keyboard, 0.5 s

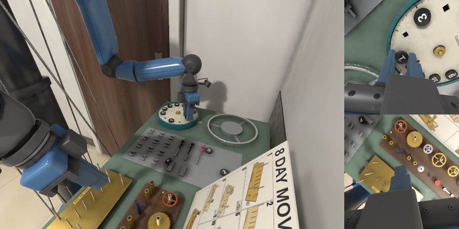R -146 288 204, 41 89 19, 43 0 -90, 0. L 63 425 623, -2 100 0, -32 -1 95, 23. Base. Camera 477, -1 56 83, 100 2 0

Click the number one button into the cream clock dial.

L> f9 z15
